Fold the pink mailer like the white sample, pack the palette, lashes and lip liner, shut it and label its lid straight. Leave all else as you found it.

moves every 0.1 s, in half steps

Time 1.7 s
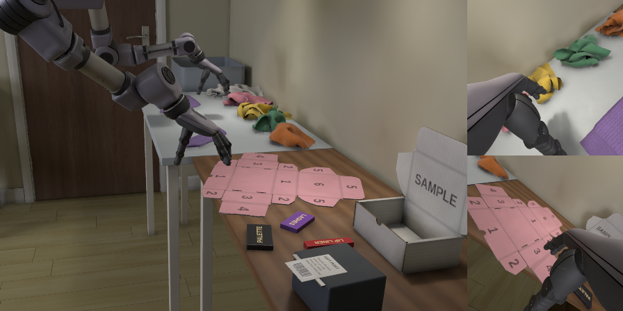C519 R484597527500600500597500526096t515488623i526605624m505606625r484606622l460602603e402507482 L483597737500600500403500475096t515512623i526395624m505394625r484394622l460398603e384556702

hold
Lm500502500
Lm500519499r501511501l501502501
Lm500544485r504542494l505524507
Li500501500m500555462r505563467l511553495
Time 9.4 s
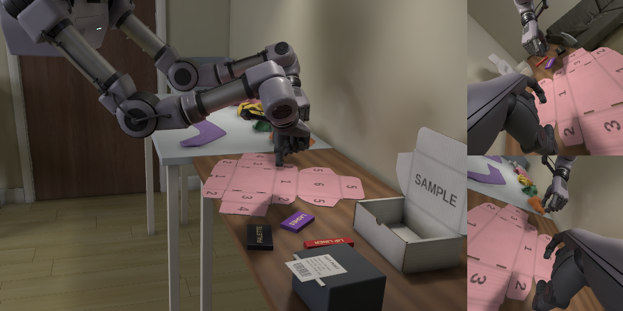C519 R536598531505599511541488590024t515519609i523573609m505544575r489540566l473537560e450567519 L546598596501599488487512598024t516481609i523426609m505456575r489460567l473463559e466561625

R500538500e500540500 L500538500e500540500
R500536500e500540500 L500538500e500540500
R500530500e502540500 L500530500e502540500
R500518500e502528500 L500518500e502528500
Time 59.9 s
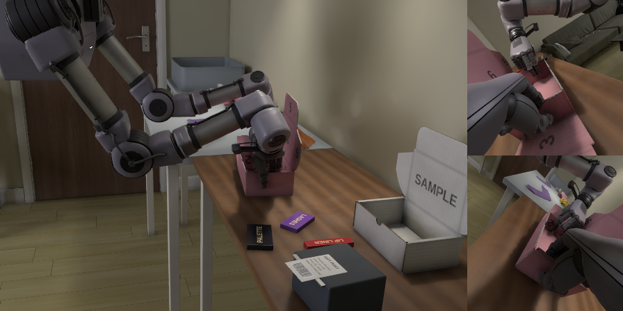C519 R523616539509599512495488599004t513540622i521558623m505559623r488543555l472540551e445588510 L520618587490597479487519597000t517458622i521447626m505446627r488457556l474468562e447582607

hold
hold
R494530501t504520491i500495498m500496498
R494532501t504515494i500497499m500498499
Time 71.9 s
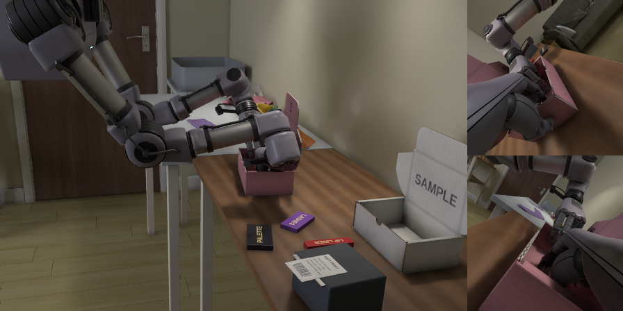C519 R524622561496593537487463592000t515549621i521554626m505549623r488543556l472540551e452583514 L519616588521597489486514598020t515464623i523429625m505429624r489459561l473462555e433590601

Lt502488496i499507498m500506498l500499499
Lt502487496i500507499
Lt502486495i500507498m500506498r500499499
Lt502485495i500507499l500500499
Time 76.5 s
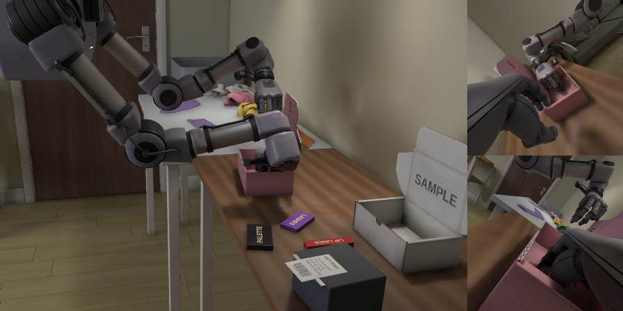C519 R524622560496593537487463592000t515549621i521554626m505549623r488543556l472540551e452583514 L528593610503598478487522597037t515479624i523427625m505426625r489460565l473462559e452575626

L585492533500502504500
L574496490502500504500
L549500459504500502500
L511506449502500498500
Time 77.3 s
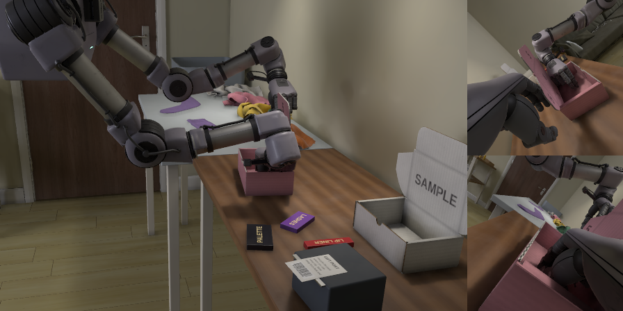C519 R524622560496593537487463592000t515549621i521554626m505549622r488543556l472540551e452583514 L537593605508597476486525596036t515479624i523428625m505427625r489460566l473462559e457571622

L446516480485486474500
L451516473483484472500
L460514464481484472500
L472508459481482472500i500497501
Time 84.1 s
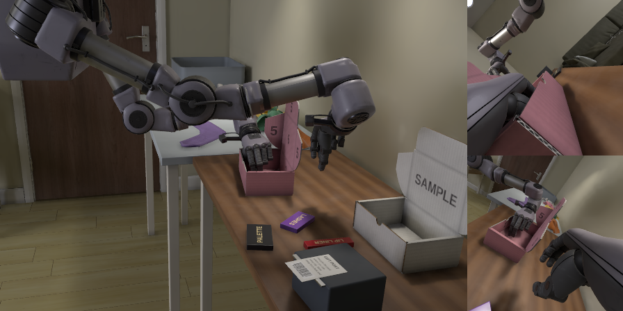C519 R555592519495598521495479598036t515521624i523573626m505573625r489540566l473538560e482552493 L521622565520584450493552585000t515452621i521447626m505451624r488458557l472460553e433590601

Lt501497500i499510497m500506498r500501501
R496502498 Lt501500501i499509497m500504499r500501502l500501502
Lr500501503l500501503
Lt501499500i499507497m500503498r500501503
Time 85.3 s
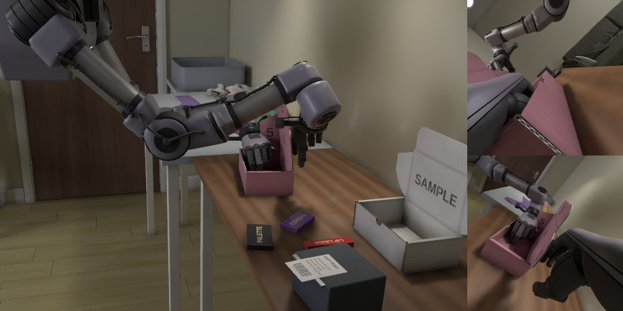C519 R543593528507596526498474597036t515521624i523572626m505573625r489540566l473538560e468572494 L521622566520584450494552585000t515452621i521445627m505450626r489459561l473461555e433590601

R445514508518514478500 L494522497i499510497m500506498l500500501
R450514515521516476500i500501499
R455512523523516474500
R469508531523516474500
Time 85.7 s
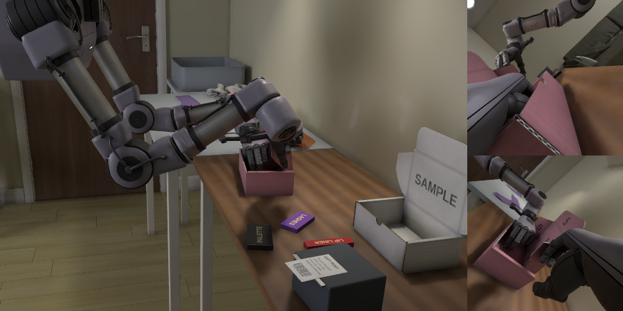C519 R534595532527588538503460591035t515521624i523571625m505572625r489540566l473538560e450587490 L521622566521584450493553585000t515452621i521446627m505450626r489459562l473461556e433590601

R480506536521518476500
R492506541520520478500i500502501
R503504543518520478500i500500501
R513504544516520478500m500505501
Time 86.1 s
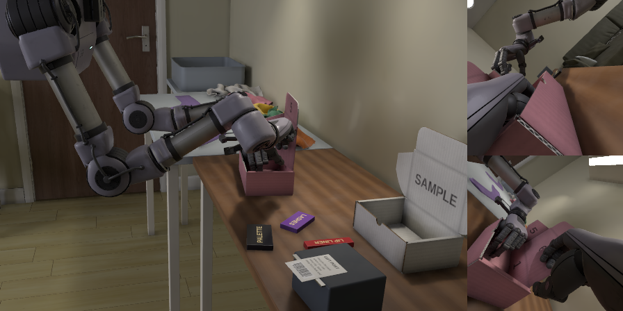C519 R534595540547576545508446584035t515521625i523573626m505569624r489540566l473538560e436594495 L521622565521584450494552585000t515452621i521446627m505450626r489459562l473461556e433590601

R520504540514518479500i500499500m500506501
R528506535510516483500
R533506532508514483500m500505501
R526504521505508488500
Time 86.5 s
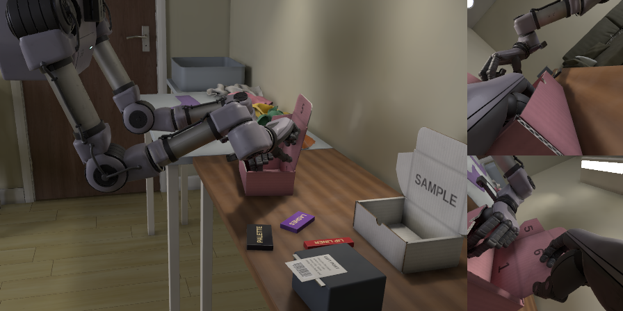C519 R541596548561566544510439578036t515521625i523572625m505571624r489540566l473538560e433595504 L521622565521584450494552585000t515452621i521446627m505450626r489459562l473461556e433590601

R513504509501504494500m500505502
hold
Rm500505502
hold
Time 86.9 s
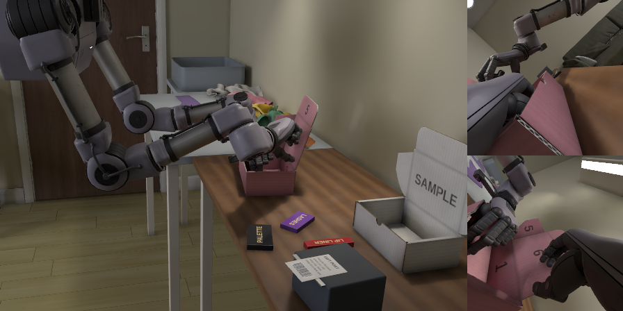C519 R542596548562565544509438578036t515521625i523572625m505572625r489540566l473538560e433595505 L521622565521584450494552585000t515452621i521446627m505450626r489459562l473461556e433590601

R488498499500496504500t500497500i500504500m500508501
R468494497499490508500t500493500i501507500m500513501
R456492495497486510500t500492500i501508500m500515500
R452492495497484510500
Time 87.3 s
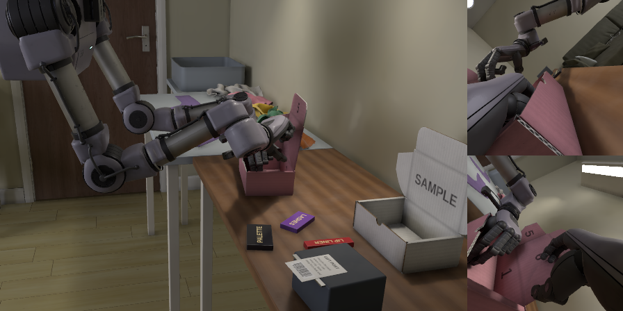C519 R535594548556568547507440580053t515514625i523580625m505585626r489540566l473538560e431595504 L521622565521584450494552585000t515452621i521446627m505450626r489459562l473461556e433590601

R450488497499482514500m500507500
R450480501500482520500m500502500
R471466511501488526500m500496500
R498450522505496533500m500493500
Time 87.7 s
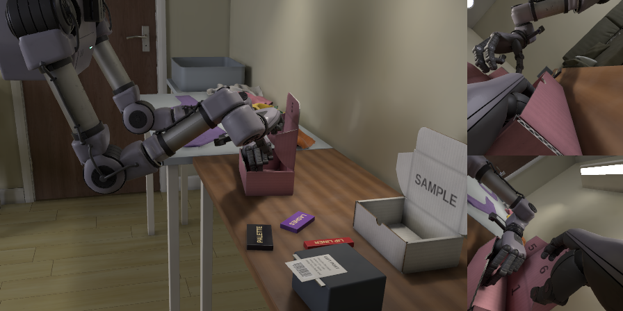C519 R527589549540575552508440580056t515513624i524581625m505587626r489540566l473538560e432595502 L521622565521584450494552585000t515452621i521446627m505450626r489459562l473461556e433590601

R517444528506502537500m500493500
R525442529508504539500
R525444531508504539500
R527444531508504539500
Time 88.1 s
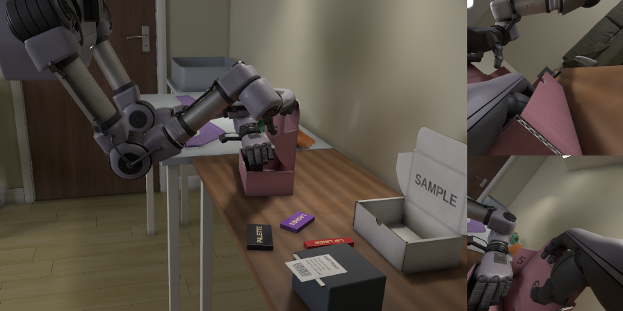C519 R532577556519581556527441576053t515513624i524581625m505581626r489540566l473538560e445589509 L521622565521584450494552585000t515452621i521446627m505450626r489459562l473461556e433590601

R527444529506506539500
R527446529506506539500
R531452529506506537500
R541456529507510533500
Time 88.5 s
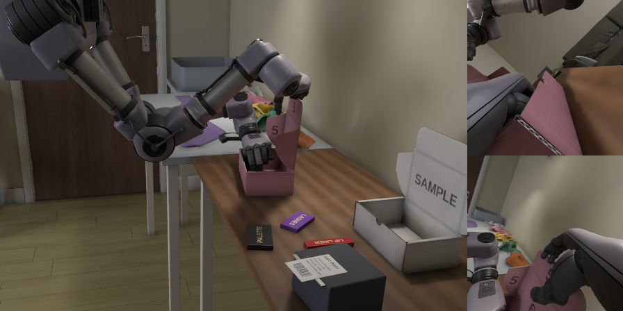C519 R538566563498581559546448572053t515513624i524581625m505581626r489540566l473538560e457580515 L521622565521584450494552585000t515452621i521446627m505450626r489459562l473461556e433590601

R556470522501512524500
R569492513497514512500
R558518504496512502500
R530540499
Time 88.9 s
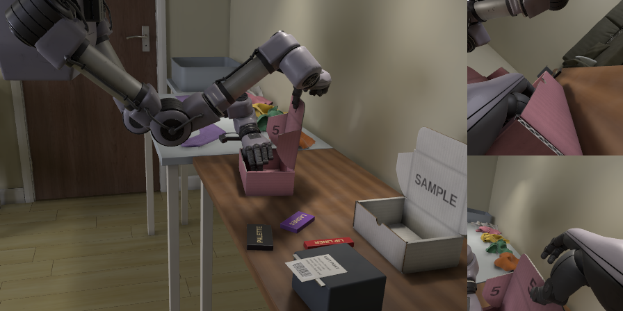C519 R550565566496581558556453568053t515513625i524581625m505581626r489540566l473538560e466571517 L521622565520584450494552585000t515452621i521446627m505450626r489459562l473461556e433590601

R504550498503498494500
R486548499505488487500
R478538498508482479500
R474528497509480473500
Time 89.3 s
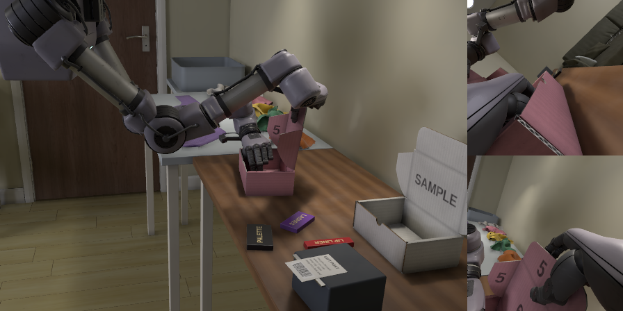C519 R548574566500579562544444571053t515513625i524581625m505581626r489540566l473538560e463575514 L521622565521584450494552585000t515452621i521446627m505450626r489459562l473461556e433590601

R476516495507486469500
R480504496506494464500t500499500
R482500498504498462500
R482500498502500460500
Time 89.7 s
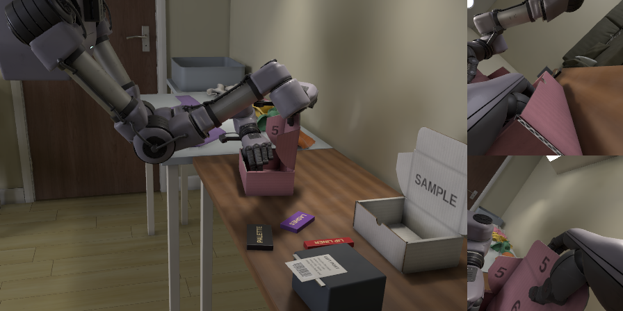C519 R545574566517574565524433570054t518512625i524582625m505581626r489540566l473538560e458580512 L521622565521584450494552585000t515452621i521446627m505450626r489459562l473461556e433590601

R484500498502500462500t497500500
R484502498504498460500
R484502498504498458500t494500500
R486504499504500458500
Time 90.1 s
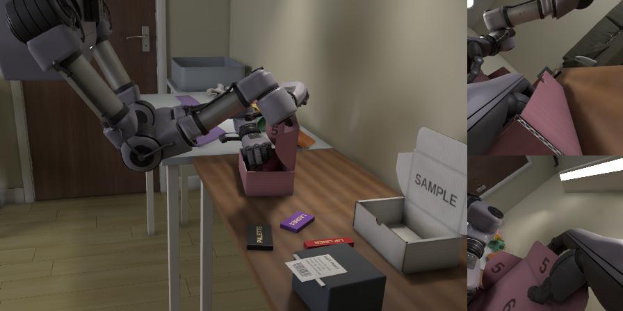C519 R542574565535566566507428569054t519512625i524581625m505581626r489540566l473538560e451585512 L521622565521584450494552585000t515452621i521446627m505450626r489459562l473461556e433590601

R486504499504500460500t492501499
R486504499504498458500
R488504499502498458500t491501499
R488504499502498458500t491501499
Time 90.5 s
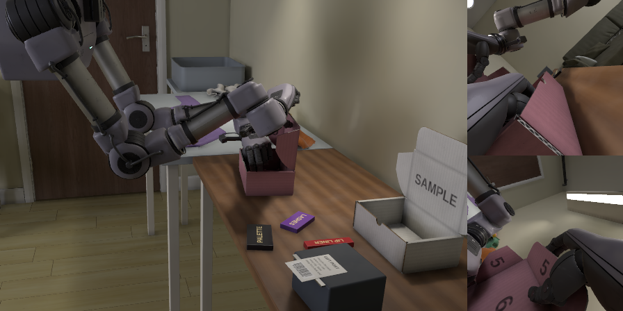C519 R540575565554551567484427567054t518512624i524581626m505581626r489540566l473538560e444589510 L521622565521584450494552585000t515452621i521446627m505450626r489459562l473461556e433590601

R486508499504498464500t490501500
R482516498503498472500
R482522498502498484500t491501500
R484526498
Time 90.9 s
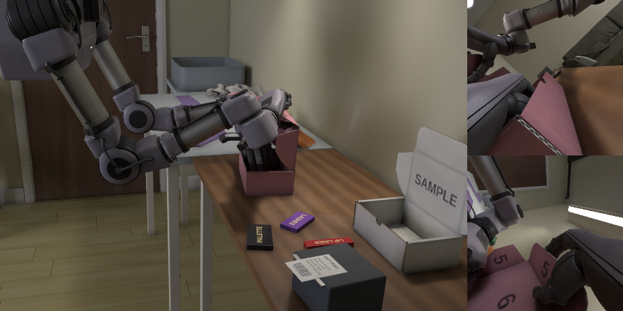C519 R537577565561540568473429565050t511516624i524582626m505581626r489540566l473538560e439592509 L521622565521584450494552585000t515452621i521446627m505450626r489459562l473461556e433590601

R486532499498498498500t496497500
R488538499t499495500
R490514499t501495500
R490476499t504498500
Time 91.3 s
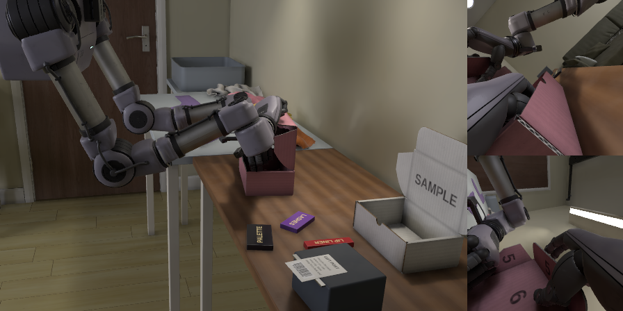C519 R535581565561539569472430566055t509512624i524583625m505581626r489540566l473538560e436593508 L521622565521584450494552585000t515452621i521446627m505450626r489459562l473461556e433590601

R474452497t506500500i500497499
R450450493
R430466478500500504500i500498500
R422484459497502510500
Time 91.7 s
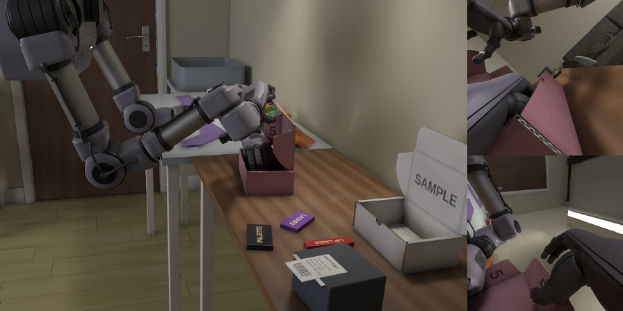C519 R524571561561541568473430566053t515512624i524580625m505581626r489540566l473538560e430595509 L521622565520584450494552585000t515452621i521446627m505450626r489459562l473461556e433590601

R433496449494504519500i500501501
R461506450491506529500
R483512452490508533500 L494500499
R489516453488510535500 L492466499
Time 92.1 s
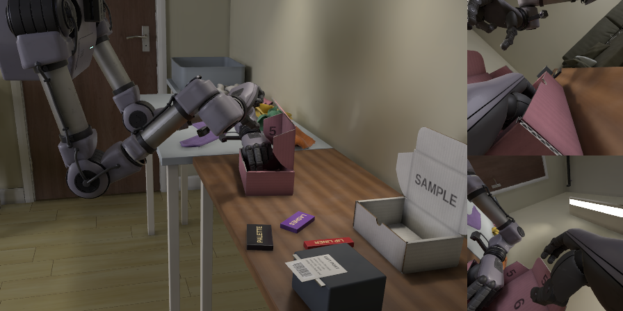C519 R516573550554558561492431572053t515513624i524581626m505581626r489540566l473538560e423598501 L520621565520585450493552585000t515455623i521447626m505452626r489459562l473461556e433590601

R491516455488510537500 L492434499t501500500i499507497m500502497
R493514457490510537500 L498418502i500505498m500500498r500500501l500501501
R495516455490510535500 L493416507t501496499i500506498m500501498
R493518453488510535500 L480416516t501492497i499507497m500504498r500501500l500500499
